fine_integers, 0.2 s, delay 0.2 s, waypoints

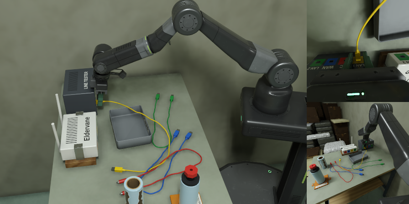R 781 93 55, 15 5 -99, -33 94 0, 30. Base. Camera 344 1195 939, 14 -78 -61, -98 -18 0
78102,9254,5521,-4975,29474,370,3041,0,0,0

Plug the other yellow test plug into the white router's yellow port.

77786,9217,6204,-4939,29557,310,3182,-21,2,1
